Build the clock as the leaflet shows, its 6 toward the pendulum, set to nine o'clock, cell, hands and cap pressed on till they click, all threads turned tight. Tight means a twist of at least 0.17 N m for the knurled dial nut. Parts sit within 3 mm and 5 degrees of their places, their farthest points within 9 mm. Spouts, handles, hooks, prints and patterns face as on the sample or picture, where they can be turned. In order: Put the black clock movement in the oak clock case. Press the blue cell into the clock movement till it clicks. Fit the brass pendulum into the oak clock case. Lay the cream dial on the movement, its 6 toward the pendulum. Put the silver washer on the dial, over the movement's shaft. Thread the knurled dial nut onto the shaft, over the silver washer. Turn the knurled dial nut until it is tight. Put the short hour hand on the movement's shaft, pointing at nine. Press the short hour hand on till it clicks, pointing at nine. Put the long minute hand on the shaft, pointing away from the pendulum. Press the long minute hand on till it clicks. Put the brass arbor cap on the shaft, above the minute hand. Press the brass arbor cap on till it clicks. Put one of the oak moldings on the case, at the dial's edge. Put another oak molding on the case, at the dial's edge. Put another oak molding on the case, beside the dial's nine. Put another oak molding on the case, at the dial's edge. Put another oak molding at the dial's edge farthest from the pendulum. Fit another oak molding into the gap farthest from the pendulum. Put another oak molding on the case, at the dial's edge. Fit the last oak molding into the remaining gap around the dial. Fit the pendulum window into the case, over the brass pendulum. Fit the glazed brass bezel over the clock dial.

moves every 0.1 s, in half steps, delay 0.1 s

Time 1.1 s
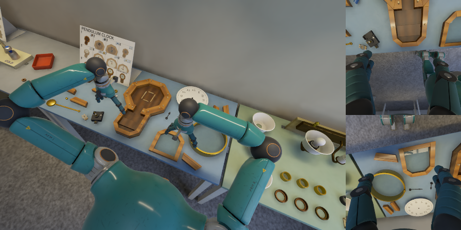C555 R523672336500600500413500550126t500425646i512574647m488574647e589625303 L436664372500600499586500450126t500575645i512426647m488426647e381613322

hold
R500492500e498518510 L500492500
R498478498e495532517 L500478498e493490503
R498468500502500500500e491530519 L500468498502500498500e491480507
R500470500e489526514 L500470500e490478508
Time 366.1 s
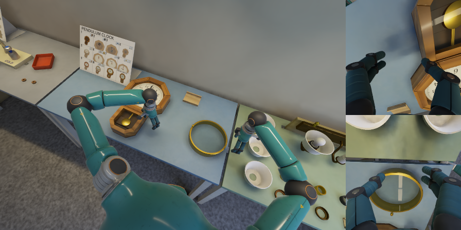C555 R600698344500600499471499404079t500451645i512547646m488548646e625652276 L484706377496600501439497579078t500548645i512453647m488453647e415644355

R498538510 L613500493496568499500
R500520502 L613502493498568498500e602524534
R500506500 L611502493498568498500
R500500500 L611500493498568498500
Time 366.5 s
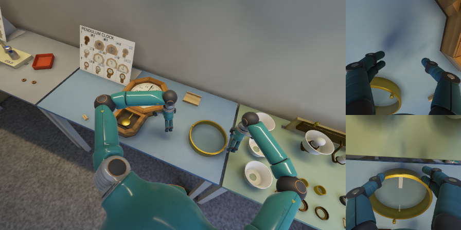C555 R599706348500600500471500404079t500451645i512547646m488548646e622656278 L512706375498600501492499600079t500549645i512453647m488452647e442653366

L607502494498564498500
L594502494500558498500
L576500495500548498500
L553500497500534498500
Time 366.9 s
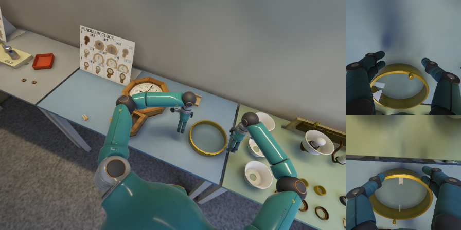C555 R599706348500600500471500404079t500451645i512547646m488548646e623656278 L531707374499600500533500594079t500549645i512453647m488452647e458655368

R500498500500498500500 L535500498500522498500
L516500499500512500500
R500500500 L504500501
hold
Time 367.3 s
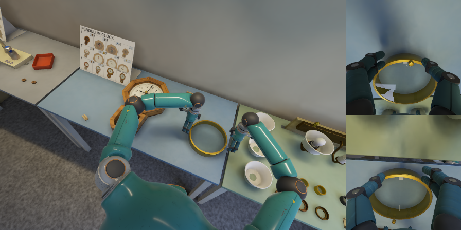C555 R599706348500600500472500404079t500451645i512547646m488548646e623656278 L540706374499600500551500586079t500549645i512453647m488452647e467655367

hold
L500500500
hold
hold
R500500498
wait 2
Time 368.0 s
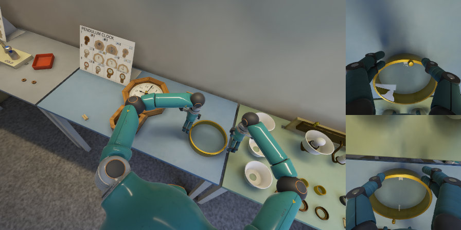C555 R599706348500600500472500404079t500451645i512547646m488548646e623656278 L540707374500600500551500586079t500549645i512453647m488452647e467656367

hold
R501514504 L500514498
R501526506 L498530498
R499532504 L498536498
R500530502 L500532498
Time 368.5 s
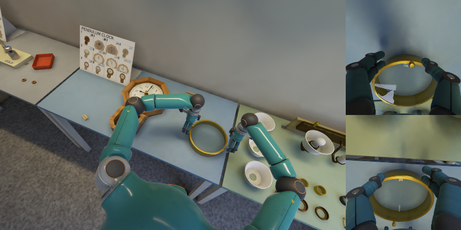C555 R599709349500600500472500404079t500451645i512547646m488548646e622658278 L540710373499600500551501586079t500549645i512453647m488452647e466657367

R502530500 L500528498
R500524500 L500524500
R496514501 L504514501
R493506503 L507506497
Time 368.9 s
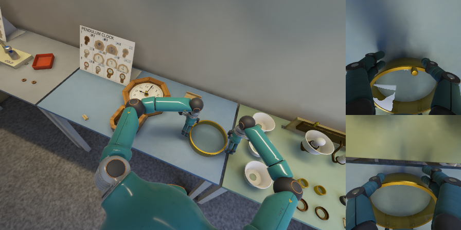C555 R600715349500600500472500404079t500451645i512547646m488548646e622661278 L540716373500600500551500586079t500549645i512453647m488452647e466660367

R493500503 L509500495
R491498503 L509500497
R491500505 L507500497
R491500505 L507500497
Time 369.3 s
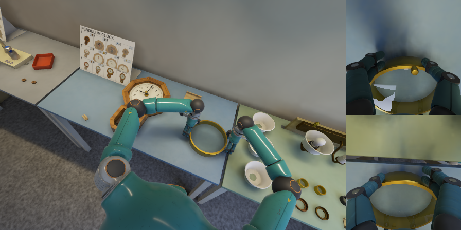C555 R598715350500600500472500404079t500451645i512547646m488548646e621661279 L542717373500600500550500586079t500549645i512453647m488452647e468661367

L507498497
R494500501502500500500
hold
hold
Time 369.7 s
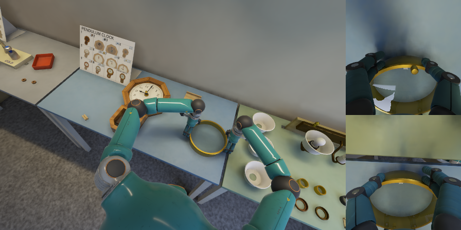C555 R597715350500600500471500404080t500451645i512547646m488549646e621662279 L542717373499600500550501587079t500549645i512453647m488452647e468661367

Lt500501500
Rt500502500i500499500m500497500 Lt500497500i500501500m500502500
Rt500504500i500497500 Lt500496500i500502500m500503500
Rt500505500m500496500
hold
Lt500497500
Ri500499500 L505500497500502498500
hold
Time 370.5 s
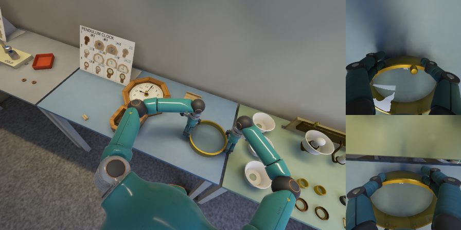C555 R597715350500600500471500404076t500454645i512545646m488549646e621662279 L542717373499600500550500587077t500547645i512454647m488451646e468661367

hold
hold
R496492501 L505490497
R495484503t500501500 L505484497
R495486503 L505486497
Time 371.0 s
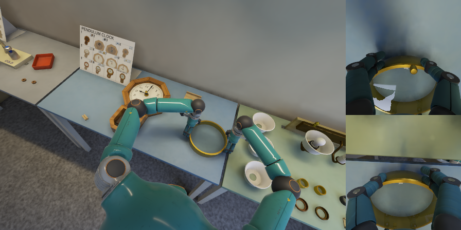C555 R598714350500600500471500404075t500454645i512544646m488549646e621661280 L542716373499600500550500587077t500546645i512454647m488451646e468660367

hold
Ri500501500
Rm500497500
R494496501500502502500t500499500 L506496499500504498500
R489496492500512502500e505494497 L511496508500514498500
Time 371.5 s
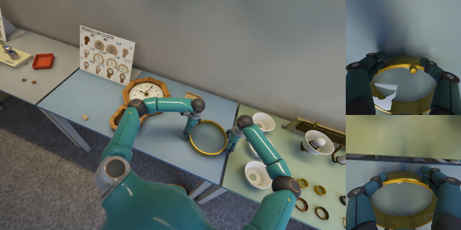C555 R597714350500600500471500404075t500454645i512545646m488549646e621661280 L542715373499600500551500586076t500546645i512454647m488451646e468660367

R485496481500522500500 L515496517500524500500
R480496474502530500500 L521496522498532500500
R476496474502536502500 L524496526498538498500
R472496473500540502500t500503500i500499500m500496500 L528496525500540498500
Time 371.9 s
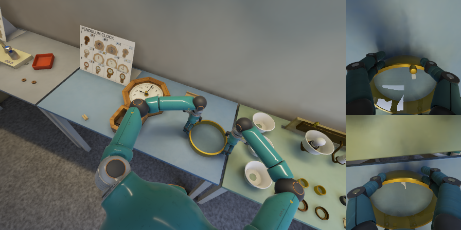C555 R594714344500600500452500412077t500453645i512545646m488549646e624661276 L545715378499600500568501573076t500546645i512454647m488451647e472659366

R470496475500540500500m500495500 L530496524500540500500
R470496476502538500500i500498500 L533496522500540500500
R467496478502538502500i500499500 L535496518500540498500
R467494480500540502500t500501500m500496500 L536496516500542498500
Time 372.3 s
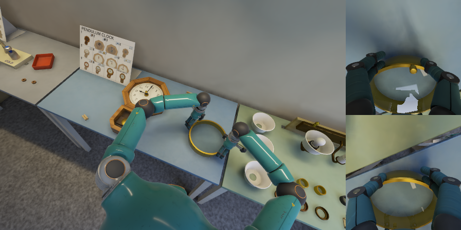C555 R589714338501600500429500430075t500454645i512544646m488549646e625663274 L551715384499600500586501552076t500546645i512454647m488451647e480658365

R464494484500540502500i500501500 L536498514500542498500
R462496487502540502500 L539498511500540498500
R463496490502540500500 L539498509498540500500
R465496492502538500500t500499500 L540496505498540500500
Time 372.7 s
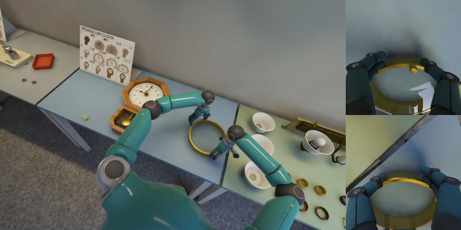C555 R581714334501600500412500453076t500454645i512544646m488550646e624664275 L558715388499600500597501525076t500546645i512454647m488451647e489657362

R468498497502534502500e492500511 L535500500500536498500
R478504500502522502500i500501500 L523506496500524498500
R489508504502510500500m500496500 L511510494
R497506506 L507508493
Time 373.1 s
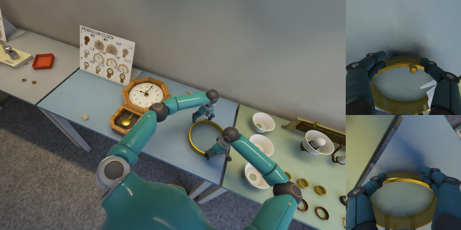C555 R576715333500600500406500467077t500453645i512545646m488550646e623665276 L562716390500600501600500509076t500547645i512454647m488452646e495657359

Rt500503500i500499500m500494500
Ri500498500
hold
Rt500503500m500494501 L503502492t500497500i500501500m500504500
R502500502t500502500i500501500m500495501 L503502494t500499500m500503500
R502500498t500499500i500503500m500496500 L502500498t500501500i500499500m500502500
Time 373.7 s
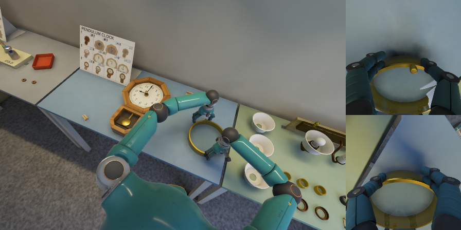C555 R576715333500600500405500468076t500454645i512543646m488550646e623665276 L563717390500600501600500509076t500546645i512455647m488451646e495657359

R503500494t500497500i500504500m500498500 L502500502t500503500i500498500m500501500
R503496494i500504500 L499498506i500497500
R503480496 L499486504
R500462498 L500474502
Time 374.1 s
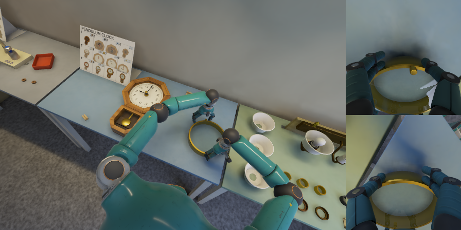C555 R577714332500600500405500468079t500451645i512547646m488548646e624665275 L563715391500600500600500508079t500549645i512452647m488452646e495656359

R500442498 L500462500
R502430500e503450507 L500452500
R500436500e503440507 L500440500
R500452500e501456504 L498438500
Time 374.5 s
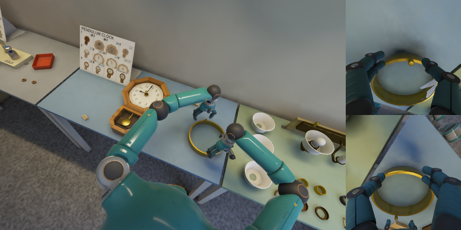C555 R577702332500600501405500468080t500451645i512548646m488548646e625658276 L563707391500600500600500508080t500549645i512452647m488452646e495653359

R500474500 L498450500
L500464500
L502484500
hold
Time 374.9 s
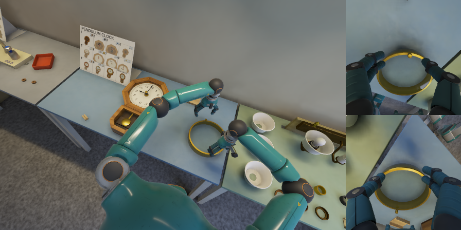C555 R577697331500600500405500468080t500451645i512548646m488548646e625652276 L563697391500600500600500508080t500549645i512452647m488452646e495647359

R500500500 L500500500
hold
B501500501
B507496511
B516489528
B524483542
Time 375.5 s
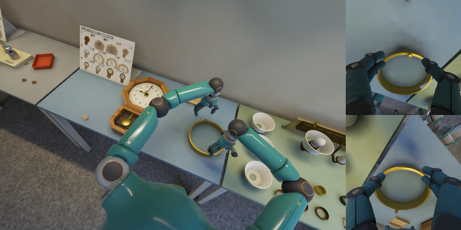C555 R576696334500600501406500466080t500451645i512548646m488548646e627652283 L561697393500600500599499510080t500549645i512452647m488452646e494646361

B526482543
B520487532
hold
hold
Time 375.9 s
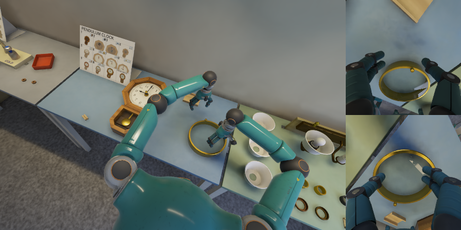C555 R577697347500600500410500456080t500451645i512548646m488548646e631653298 L556698404500600500598500521080t500549645i512452647m488452646e492647364

hold
R500500498500500500500
hold
hold
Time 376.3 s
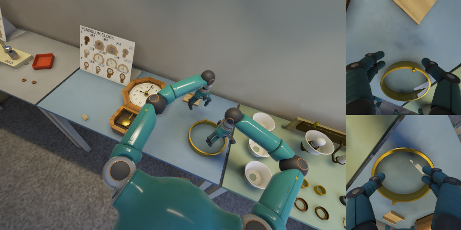C555 R576697347500600500410500456080t500451645i512548646m488548646e631653298 L554697403500600500598500521080t500549645i512452647m488452646e492646364

hold
hold
hold
R502502500500498500500 L500502500500498500500
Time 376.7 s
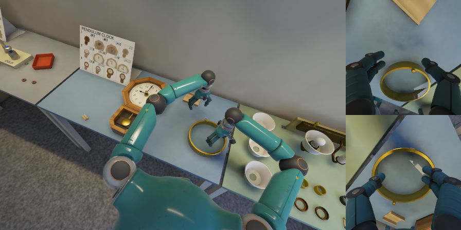C555 R576697347500600500410500456080t500451645i512548646m488548646e631653298 L554697404500600500598500521080t500549645i512452647m488452646e492646364

R510504504500488500500 L496502489500492500500
R523506510500474500500 L490506478500482500500
R540512517500452500500 L484510461500468500500
R553518523500434500500 L477516445500454500500
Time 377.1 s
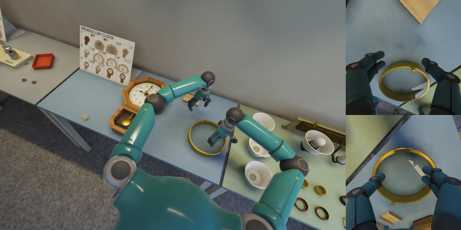C555 R579698348500600500415500448080t500451645i512548646m488548646e632653297 L553698401500600500596500527080t500549645i512452647m488452646e489647365

R566522528500420500500 L470518428500438498500
R572524529500412500500 L466522415498426498500
R566522528502416500500 L463524408498422500500
R561520525502424500500 L463524410498424500500
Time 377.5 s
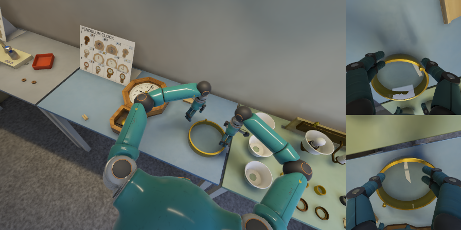C555 R592702354500600499457499410080t500451645i512548646m488548646e635655294 L547701386501600501575499566080t500549645i512452647m488452646e475652368

R546516518500442500500 L469520422498432500500
R528510513500462500500 L474516437498444500500
R513506506500482498500 L482512454498460500500
R504502501 L489508472498474500500
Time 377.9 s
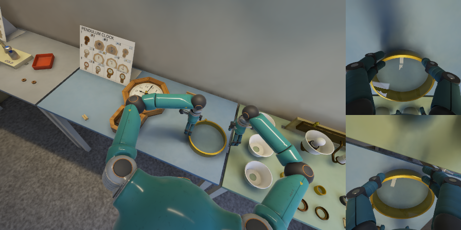C555 R603706358499600500501500400080t500451645i512548646m488548646e636656292 L540706368500600501531499595080t500549645i512452647m488452646e465657369

L494504487
L499502496
hold
hold
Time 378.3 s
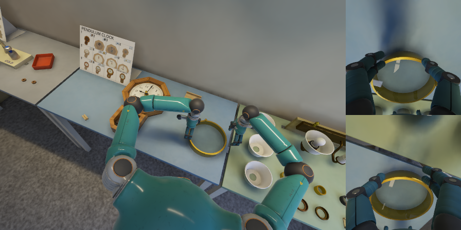C555 R603706358500600500501500400080t500451645i512548646m488548646e636656292 L539707365500600500523500597080t500549645i512452647m488452646e465657368

R494512499 L495512495
R488526498 L489526492
R488534498e498510502 L489534494
R492532501 L492532497500498500500
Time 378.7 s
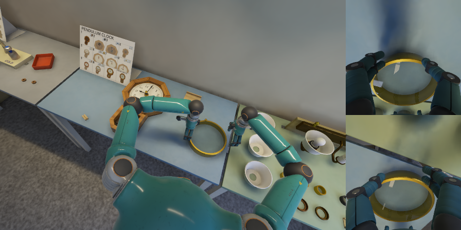C555 R601709358500600500501500400080t500451645i512548646m488548646e635657293 L537711364500600500523500597080t500549645i512452647m488452646e463659368

R498528500 L496530497
R498526500 L500524498500500500500
R496514501 L504514499
R494506501 L506506499
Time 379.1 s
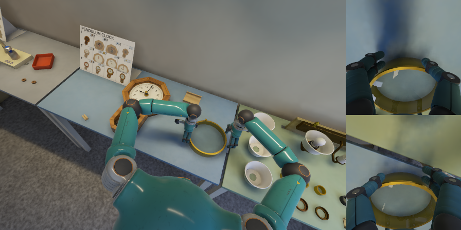C555 R600715358500600500501500400080t500451645i512548646m488548646e635660293 L537716363500600500523500597080t500549645i512452647m488452646e463662368

R492500501 L508500499
R492500501 L510500500
R492500501 L508500499
R492500501 L508500499
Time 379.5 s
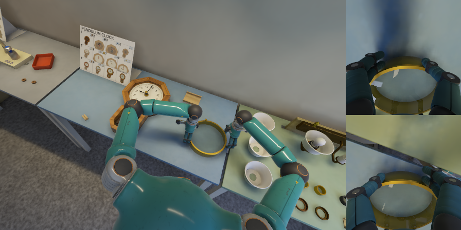C555 R599715358501600500501500400080t500451645i512548646m488548646e634660293 L538717363500600500523500597080t500549645i512452647m488452646e465662368

R492500501500498502500
hold
hold
Rt500501500i500499500 Lt500498500i500502499
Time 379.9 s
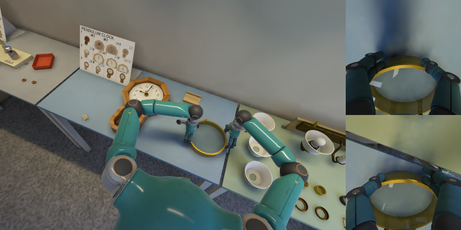C555 R599716358500600499501499400079t500452645i512547646m488550646e634660293 L539717364500600500522500598078t500548645i512454647m488452646e465662368

Rt500504500i500497500m500496500 Lt500496500i500502500m500503500
hold
Rt500504500 Lt500496500i500501500m500504500
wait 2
R494492501 L507492497
R494484501 L505484497
R494486501
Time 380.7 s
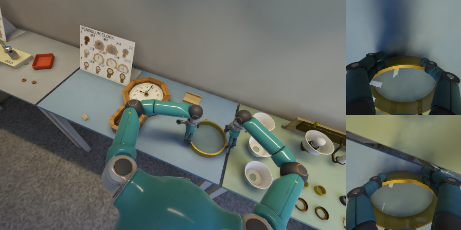C555 R599715358500600499501499400077t500454645i512545646m488550646e634660293 L539717363499600500522500597077t500547645i512454647m488452646e465662368

L504492499
hold
hold
R494486501 L506484501t500499500m500503500
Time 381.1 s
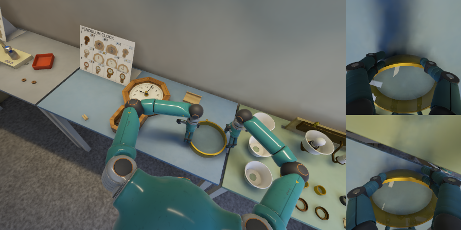C555 R599714358500600499501499400076t500454645i512545646m488549646e634659294 L539715363500600500523500597075t500546645i512454647m488452646e465661368

R494470501 L506468499t500500501i500499500
R494448501 L506450499t500501500m500502500
R494436501 L504436499
R492430501 L505428497t500498499m500503500
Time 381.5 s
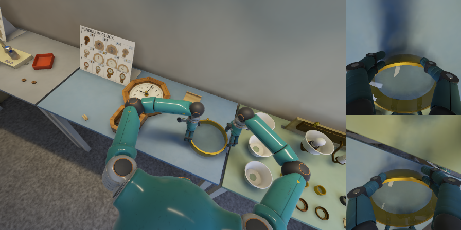C555 R599708358500600499501499400076t500454645i512545646m488549646e634657294 L539710363499600500523500597076t500546646i512454647m488452646e466659368

R490428496 L503428492t500498500i500501500e504446503
R487432483 L497432481m500504500e498438502
R482440473 L493440470t500499500i500500501m500503500e496450499
R481456470 L493458468i500499500
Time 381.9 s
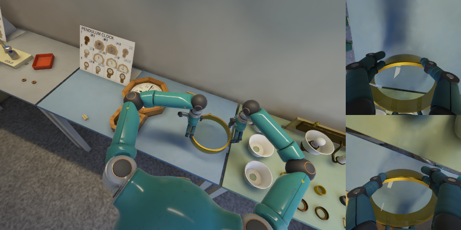C555 R597693356500600500501500400076t500454645i512545646m488549646e635649293 L538694361499600500523500597076t500546646i512454647m488452646e465646369

R484474475 L495472473
R488488488 L498486486t500498500i500501500
L503492494i500501500
Lt500499500
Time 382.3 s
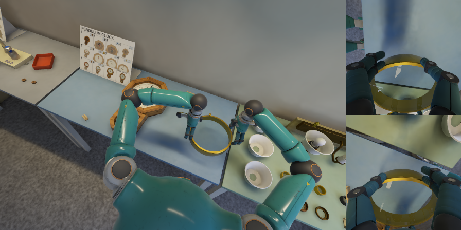C555 R596688351500600499501499400076t500454645i512545646m488549646e636647292 L536689357499600500523500597076t500546646i512454647m488452646e464644369

Li500499500
Lt500501500m500502500
B500501500
Lt500499500m500503500 B500503499
Lt500498500i500501500 B501505498
R492496501 B501508497
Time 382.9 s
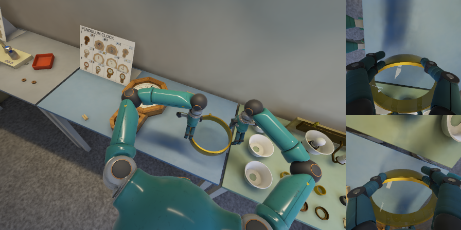C555 R595688351500600499501499400076t500454645i512545646m488549646e635647292 L536689357499600500523500597077t500547646i512453647m488452646e464644369

Lm500504500 B501510497
Lt500498500 B501511496
B502513495
B502516494
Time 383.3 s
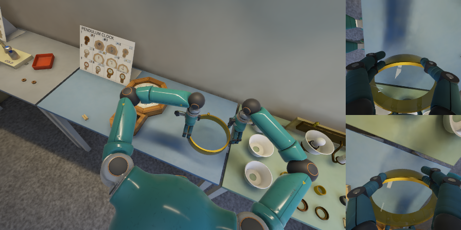C555 R592688353500600499500499400076t500454645i512545646m488549646e632647293 L533689359499600500524500597076t500546646i512454647m488452646e461644372

B502518494
B502519493
B503521493
B503523492
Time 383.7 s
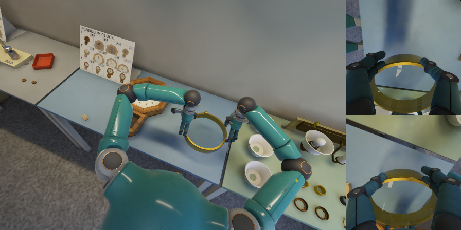C555 R587688355500600499498499400076t500454645i512545646m488549646e625647295 L528689362499600500526500597076t500546646i512454647m488452646e456644378

B503524491
B504526490
B504528490
B504530490
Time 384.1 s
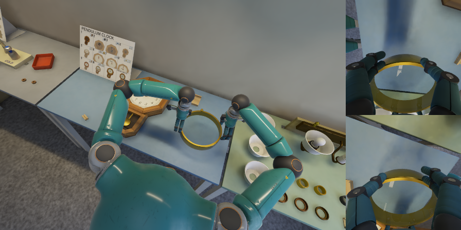C555 R582688358500600499496499400076t500454645i512545646m488549646e619647297 L523689367499600500528500596076t500546646i512454647m488452646e452644383

B504531490
B504532489
B504533488
B505534487
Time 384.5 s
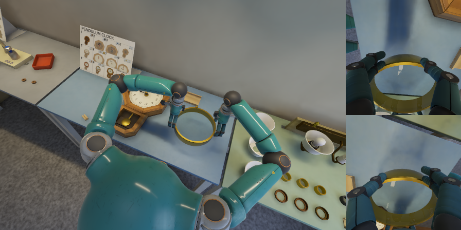C555 R574688363500600499492499400076t500454645i512545646m488549646e609647300 L515689373499600500531500595076t500546646i512454647m488452646e445644392

B505536487
B505537487
B505537487
B505538487
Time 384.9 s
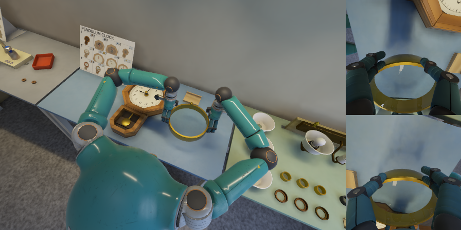C555 R565688368500600499489499401076t500454645i512545646m488549646e598647304 L506689381499600500535500594076t500546646i512454647m488452646e437644402

B505539486
B505539486
B505540486
B505540486
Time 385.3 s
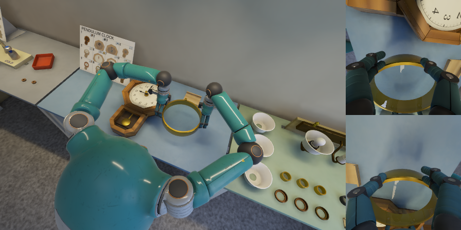C555 R555688375500600499484499401076t500454645i512545646m488549646e585647309 L497689390499600500539500592076t500546646i512454647m488452646e429644414

B506540486
B506540486
B506540486
B505540486
